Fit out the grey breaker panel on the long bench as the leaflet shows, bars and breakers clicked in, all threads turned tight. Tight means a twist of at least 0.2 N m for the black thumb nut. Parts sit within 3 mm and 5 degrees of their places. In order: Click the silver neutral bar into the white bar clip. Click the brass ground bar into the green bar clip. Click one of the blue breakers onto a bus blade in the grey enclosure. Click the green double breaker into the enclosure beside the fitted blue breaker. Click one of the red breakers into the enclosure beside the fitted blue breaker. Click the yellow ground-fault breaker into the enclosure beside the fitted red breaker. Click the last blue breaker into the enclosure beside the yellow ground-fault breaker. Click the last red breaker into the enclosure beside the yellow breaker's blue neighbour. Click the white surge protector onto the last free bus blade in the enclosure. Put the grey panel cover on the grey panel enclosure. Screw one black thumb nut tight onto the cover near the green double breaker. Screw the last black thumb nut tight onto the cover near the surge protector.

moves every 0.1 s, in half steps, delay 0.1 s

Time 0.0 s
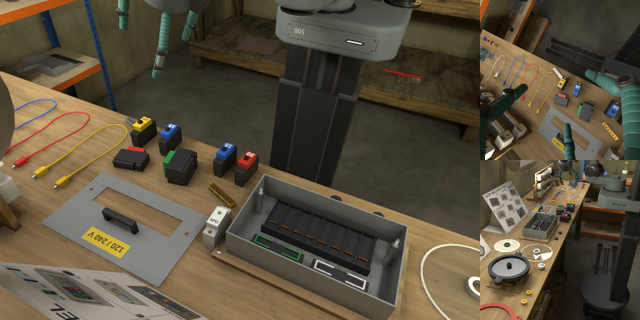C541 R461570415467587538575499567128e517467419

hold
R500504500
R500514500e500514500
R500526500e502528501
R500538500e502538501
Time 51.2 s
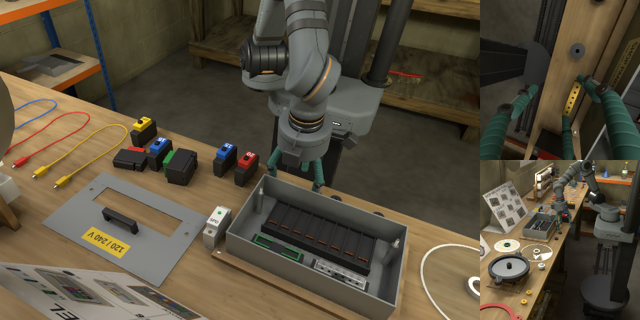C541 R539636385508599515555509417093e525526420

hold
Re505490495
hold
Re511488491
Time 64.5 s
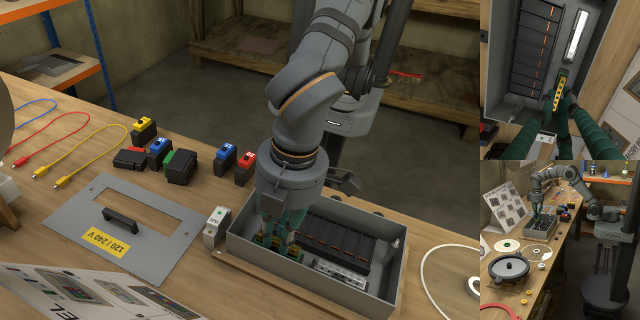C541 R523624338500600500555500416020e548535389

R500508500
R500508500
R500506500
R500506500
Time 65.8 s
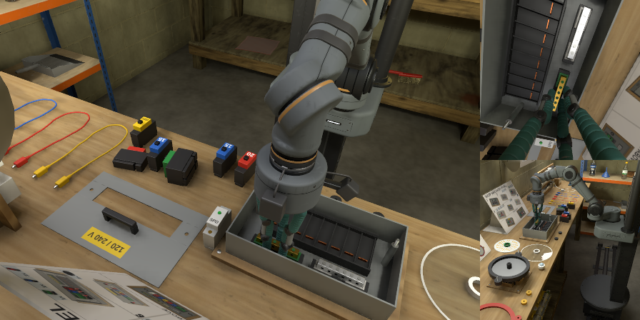C541 R523626338500600499555500417020e548536389

hold
hold
R500520500
R500510500
R500502500
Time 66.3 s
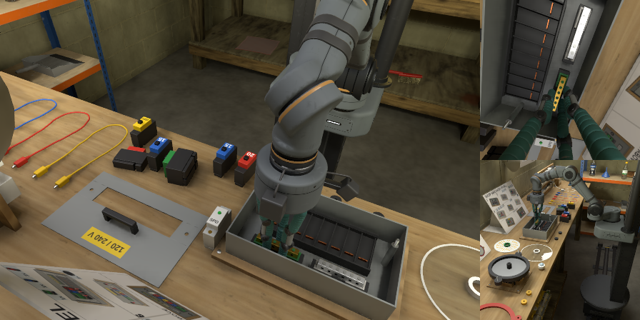C541 R523626338500600499555500417019e548536389

R500496500
R500494500
hold
hold
R500496500500500500513
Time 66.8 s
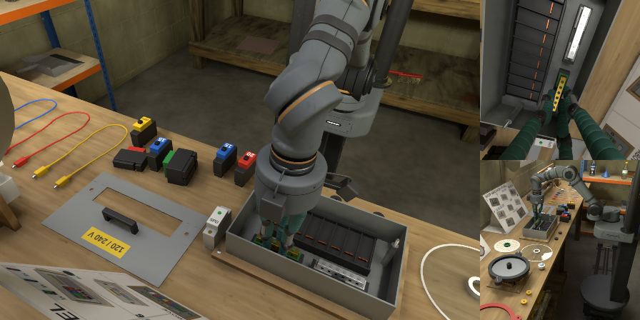C541 R523626338500600500555500417019e548536389

R500498500
hold
hold
hold
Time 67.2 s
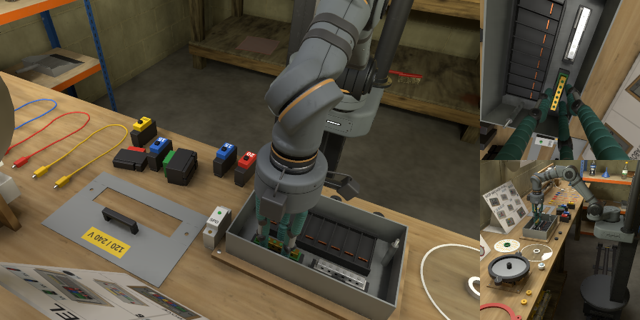C541 R523626338500600500555500417033e548535389

hold
R499480502
R497456503
R485442519
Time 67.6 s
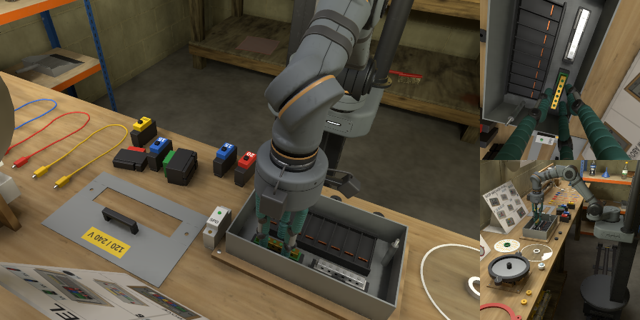C541 R523623338500600500555500417033e548535389

R468442535
R450462555
R435484569502502501512
R429496578506510510500
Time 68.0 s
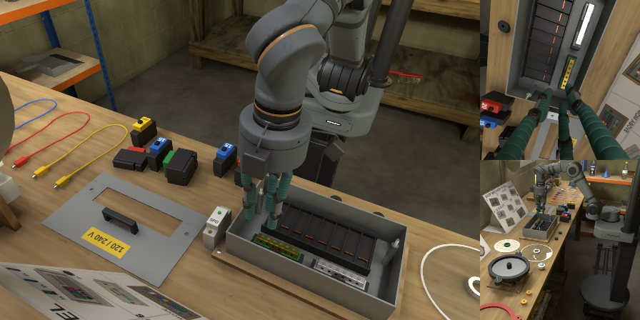C541 R515613347500600499555500417033e546530396

R424496579509518521524
R427494577509524527500
R427494577509524529516
R424494579508524531500
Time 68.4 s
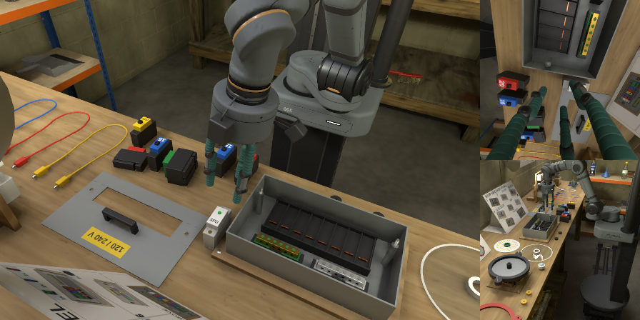C541 R499612363485599505542511410061e545526404

R425494577508524531500
R427494577506524531500
R427494577504524530500e511502520
R425494577504522532500
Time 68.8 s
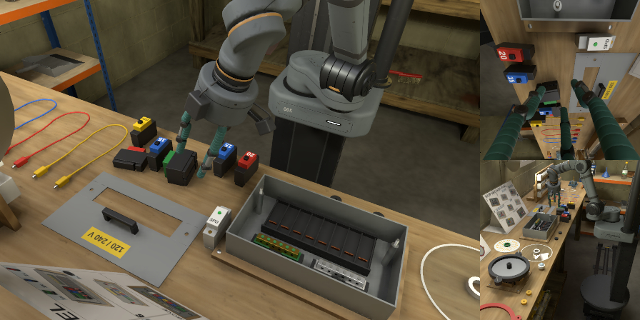C541 R483611380466593513522522405063e547524410

R427492577504520532500
R427494577502512521500
R430498572
R445508555
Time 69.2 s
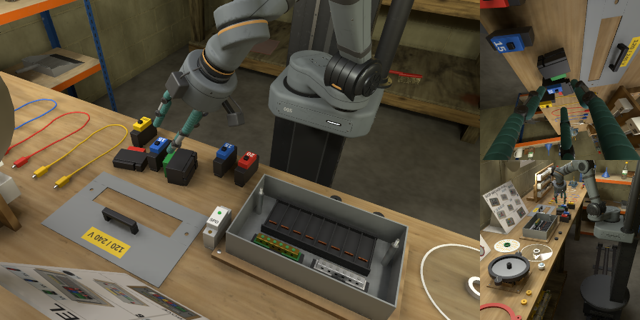C541 R465610399452586519508525404063e546524416

R464516534
R484512514
R495506505
hold
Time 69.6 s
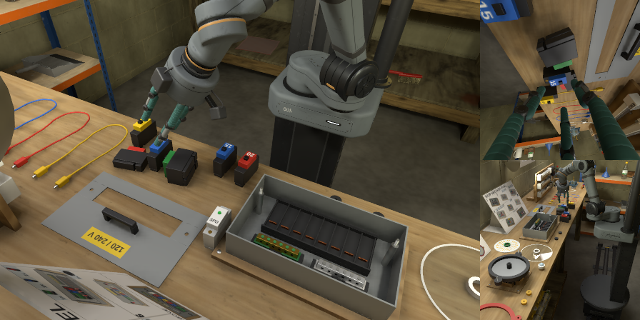C541 R460612403452586519508526404063e542524417

hold
R491514502
R484528506
R479534507
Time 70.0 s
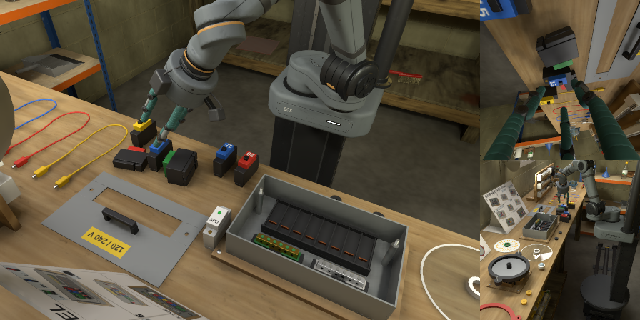C541 R459614404452586519508526404063e542525416

R481532507
R486526506
R488518505
R493512502
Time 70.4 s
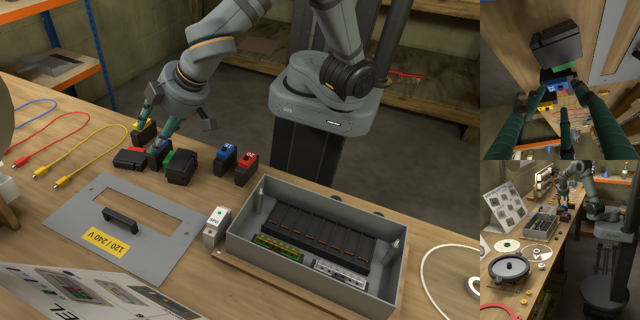C541 R456620405452586519507526404063e537527415

R496506501
hold
hold
R500500500500500500478
hold
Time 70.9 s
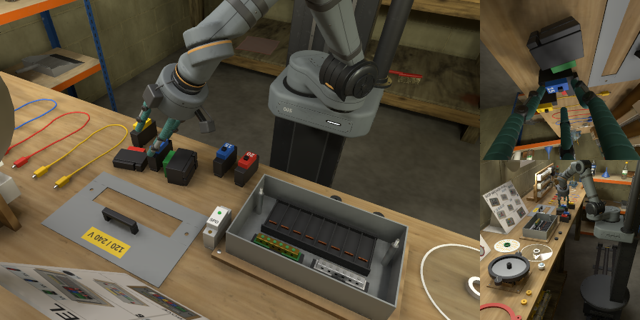C541 R455622406452586519507526404063e535528415

hold
hold
hold
hold
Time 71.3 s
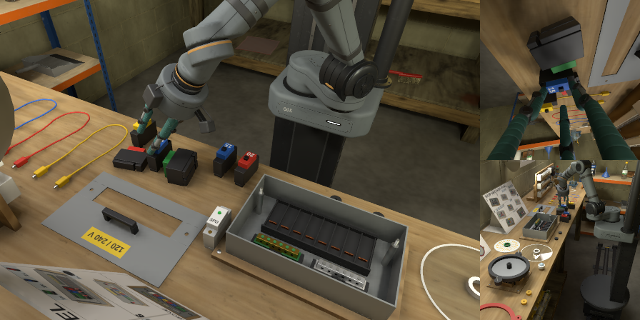C541 R455622406452586519507526404052e535528415

hold
hold
hold
hold
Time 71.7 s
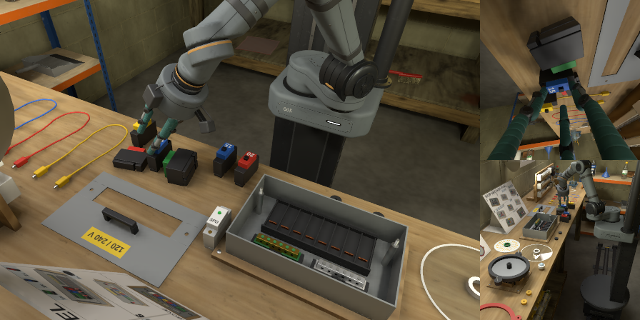C541 R455622406452586519507526404051e535528415

R500478500
R500452500
R502422501
R504404499500502500500
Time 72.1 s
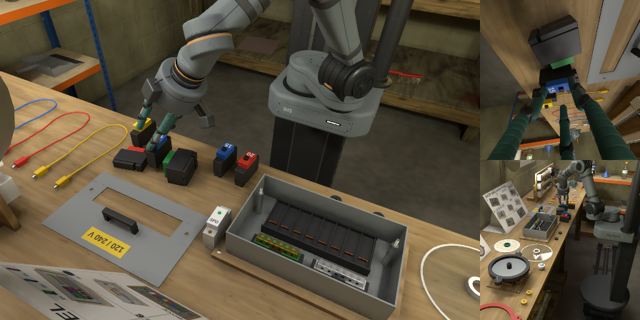C541 R455617406452586519507526404051e537526416

R515400492
R530410481500502500500
R555440465500502500500
R578472451500502500500
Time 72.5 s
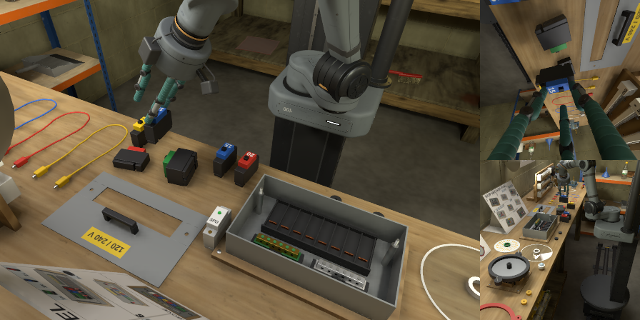C541 R458597404452586519506525403051e544522419

R591492442
R593498443501502498500
R590500444501504498500
R591500442
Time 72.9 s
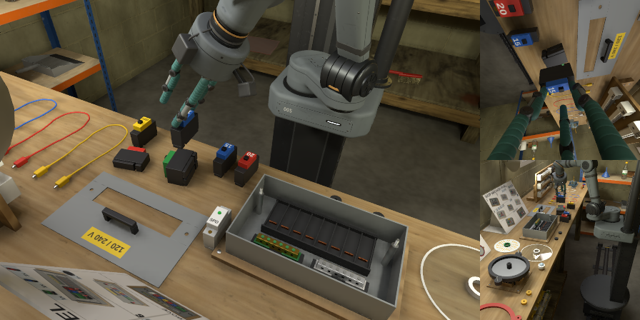C541 R476593392452586520505526403051e554521418

R591502442
R591500442500502500500
R590500444
R590500444499502498500
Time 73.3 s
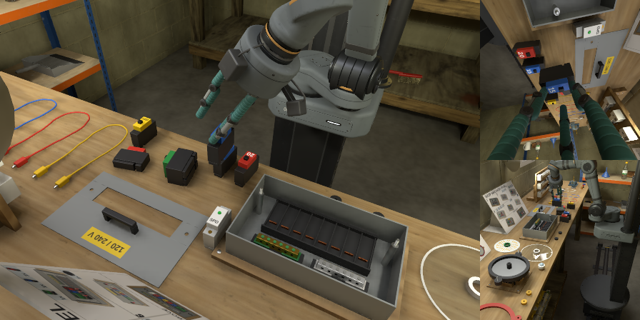C541 R496593380452585521503526403051e561521414

R590500444499502498500
R591502442
R591502442500502500500e534522460
R590500444
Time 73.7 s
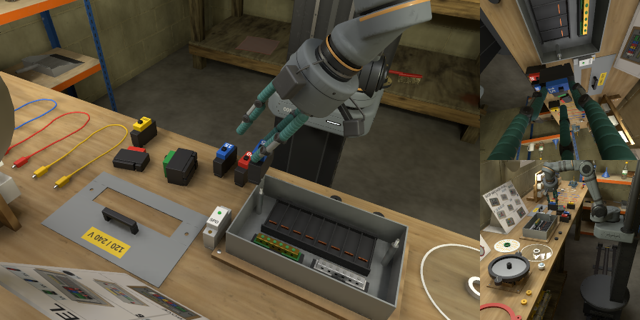C541 R515593368453586522502526403051e567524408

R590500444500502500500
R588502443
R588508443499502498500
R583518446
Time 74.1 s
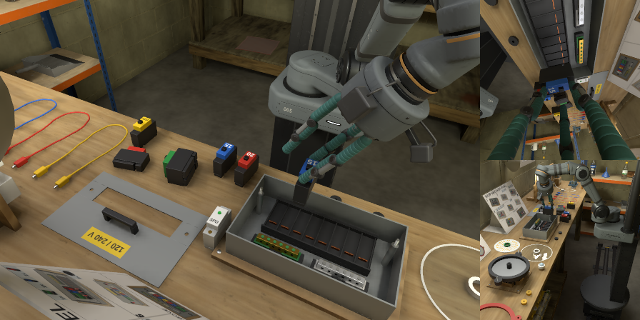C541 R535593356453585523500526403051e574529398

R561550461500502500500
R534578476
R513578489
R502560499
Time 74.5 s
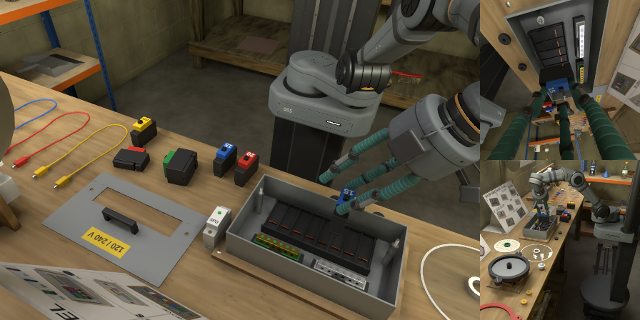C541 R549603347453585524499527404051e580537388

R498532501
hold
hold
hold
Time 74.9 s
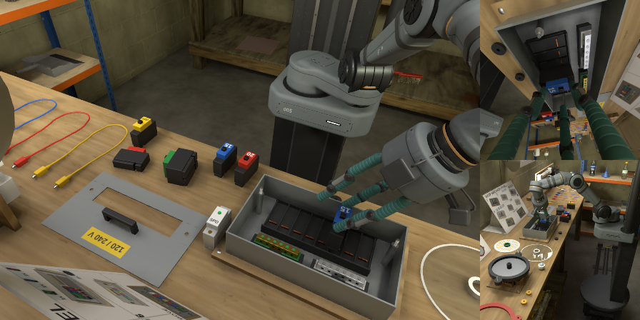C541 R549611347454586523499526403051e581538388

hold
hold
R508502500
R515504500501500502500
R513508497
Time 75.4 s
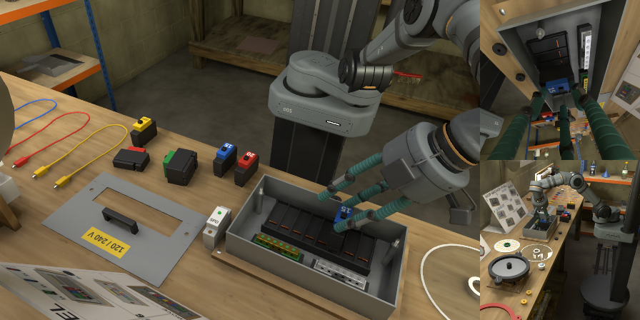C541 R550612347454586523499526403051e581538388

R505510497
R498512499
R498512501
R500510500
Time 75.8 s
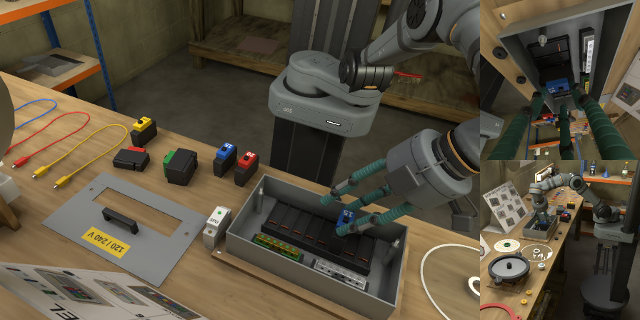C541 R551614346453585524499526404051e583539387

R502510501
hold
hold
R500504500
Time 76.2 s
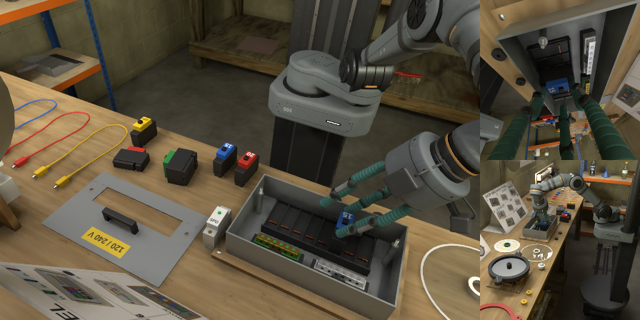C541 R551615346453585523499526403051e583540387

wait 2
R500508500
R500512500501500498500
R500518500
R500522500501502498500
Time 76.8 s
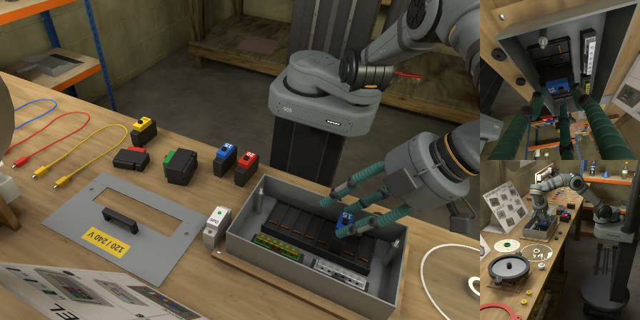C541 R551615346453585523499526403051e583540387

R500524500
R500526500
R500528500
R500526500
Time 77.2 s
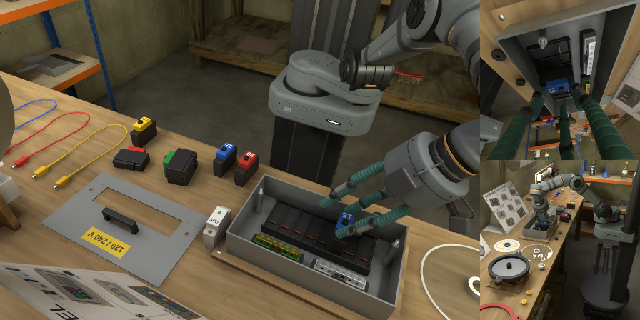C541 R551615346453585523499525403051e583540386

R500518500
R500510500
R500502500
R500496500
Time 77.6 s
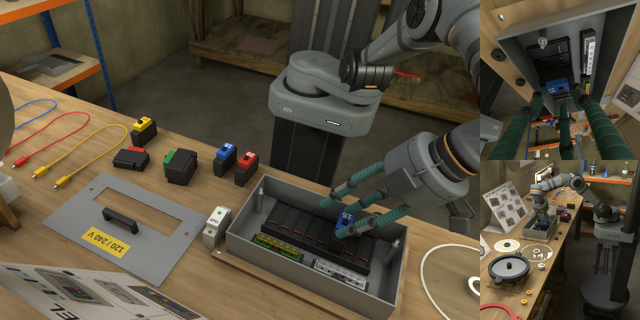C541 R551615346453585523499525403051e583540387

R500494500
hold
hold
R500496500502500501510
R500498500
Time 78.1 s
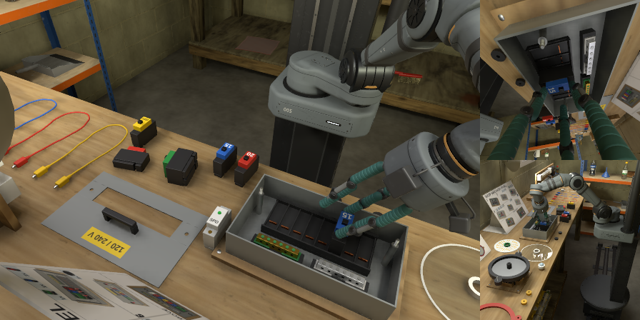C541 R551615346453585523499525403051e583539387

hold
R498502499
hold
hold
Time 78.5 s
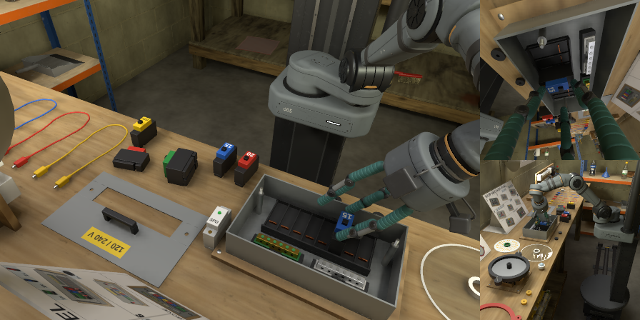C541 R551615346453585524499526403062e583540387

hold
R502480499
R499462504499502498500
R465470521491510489500e474474532
R426488542484516481500
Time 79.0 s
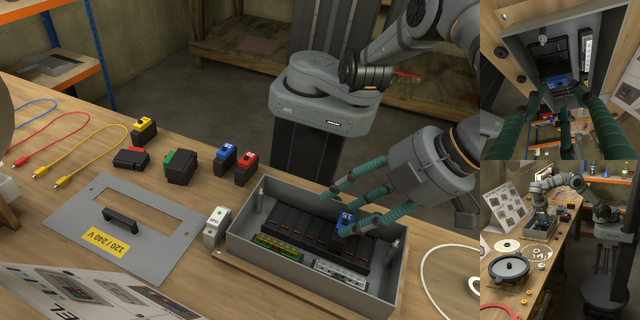C541 R551611346454585523499526403062e582538388

R408500554482520476500
R407506553482522476500
R410508550484522475500
R410508550484522475500
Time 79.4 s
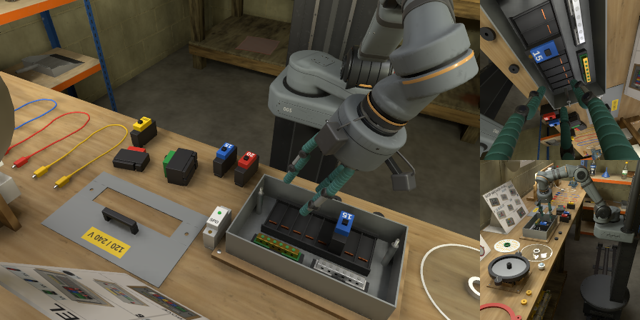C541 R533610356471594517488514402062e570530400

R409508552484524475500
R408506554487524473500
R409506552488522474500
R407508551488522474500
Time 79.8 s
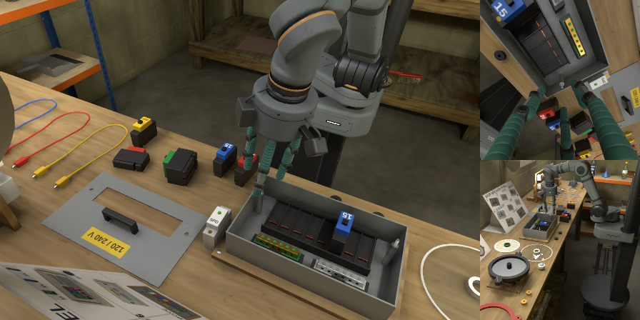C541 R514612368492599509473507404062e554527407

R409508552491524473500
R409508552491524473500
R409508552493522473500
R409506552493522471500
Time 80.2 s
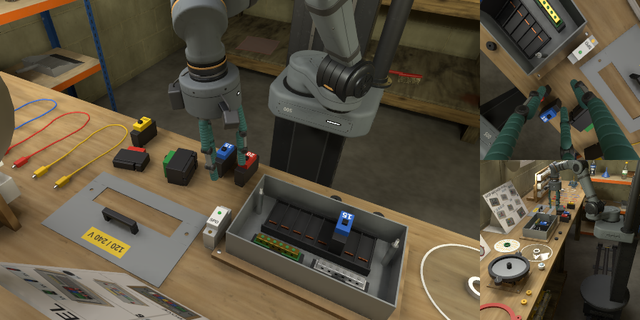C541 R494613379514599501458507409062e533529410

R409506552496522470500e367544517
R407508551496522470500
R409508552498522470500
R411510550498522470500
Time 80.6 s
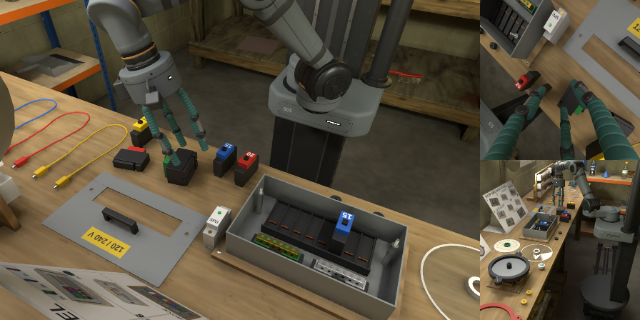C541 R474615390535593493446514417062e504537414

R436516538498522470500
R465520523500520471500
R487514509501512482500
hold
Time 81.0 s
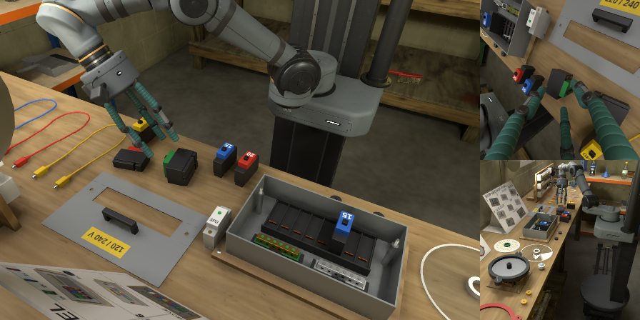C541 R460617398554583486438527426062e478548422

hold
hold
R507514498
R514528494
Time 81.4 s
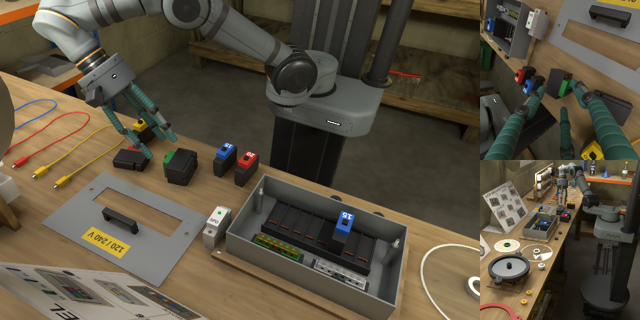C541 R460618398556582485438529427062e476549423

R519534491
R519530493
R515524498
R513518497
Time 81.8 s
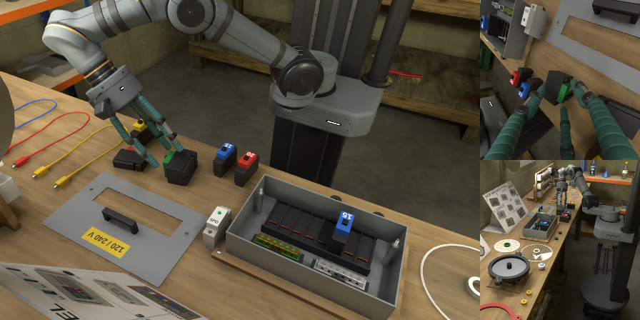C541 R464625397556582485438529427062e479551421

R509512498
R505508497
hold
hold
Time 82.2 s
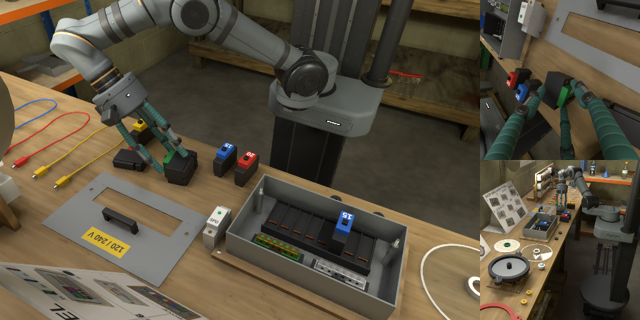C541 R466628396555582485438529427062e480551420

hold
R500500500500500500480
hold
hold
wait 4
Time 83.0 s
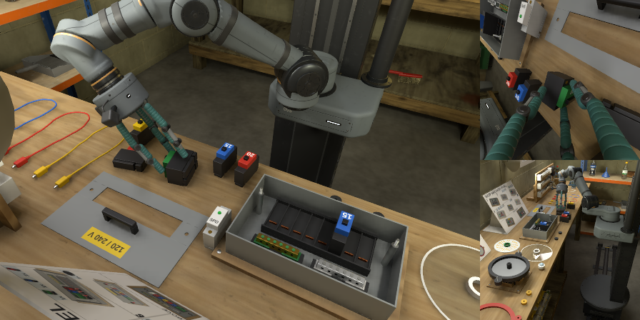C541 R466628396555582485438529427056e480551420

hold
hold
hold
hold
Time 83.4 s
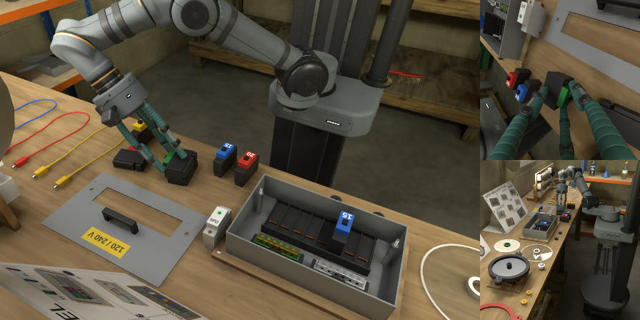C541 R466628396555582485438529427052e480551420

hold
hold
hold
R500484500
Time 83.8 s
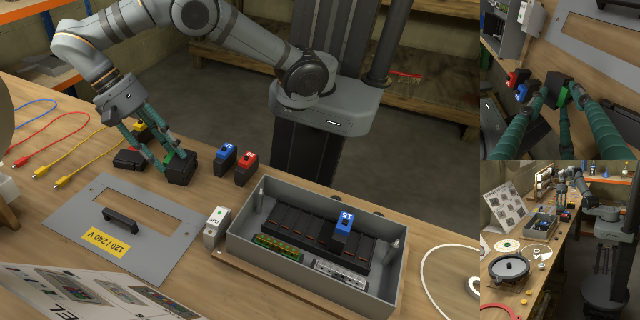C541 R466628396555582485438529427052e480551420

R500468500498498501500
R503462503489492509500
R505464505479486515500
R507470504474482518500
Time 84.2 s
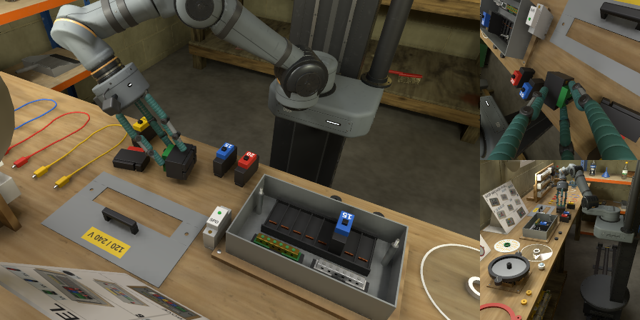C541 R466622397552584482439521423052e483547421

R507480504474482520500
R508486502476482520500
R510486503478480521500
R510488503478480521500
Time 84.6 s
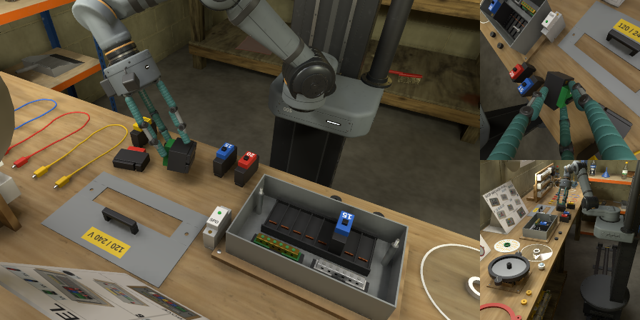C541 R468618397542587472449497414052e492540425

R510490501477482523500
R511492499479482523500
R513492497479480523500
R511496497481480524500e547492509
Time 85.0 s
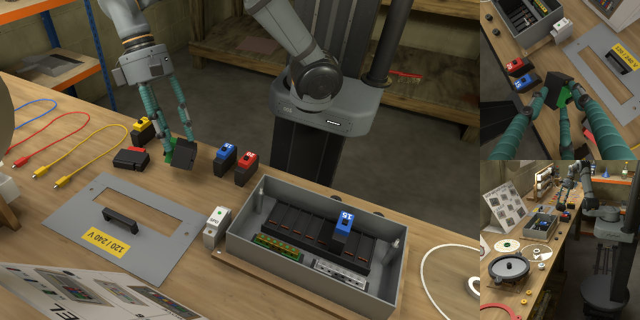C541 R470616397531588463464474410052e502534427

R511498497481482524500e547488511
R514498495480482526500e545484510
R512498495482482526500e542488512
R514500495482480526500e540492511
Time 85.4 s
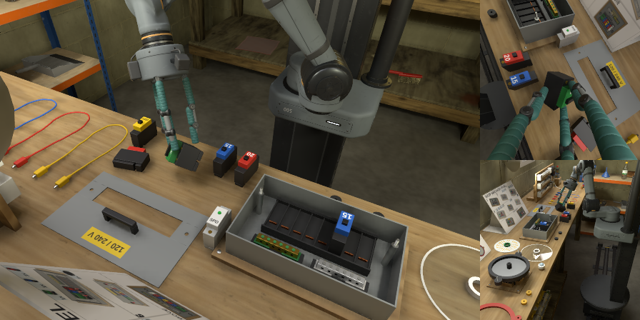C541 R472616396519586453484456412052e512531430

R514502494484480527500e539486509
R512504493484482527500e535490510
R510504492484482527500
R512504493484482529500
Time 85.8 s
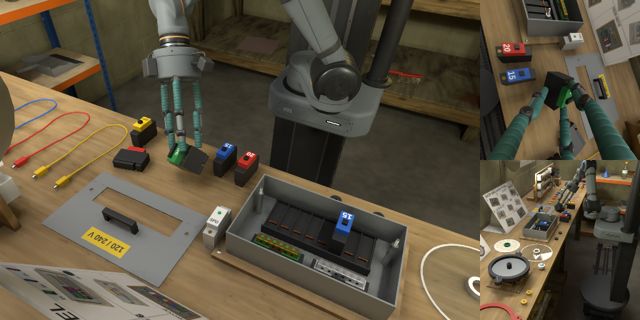C541 R475617395509583444506444418052e521529432

R512504495485484531500
R512504493488484530500
R510504492488482530500
R510506492487484532500
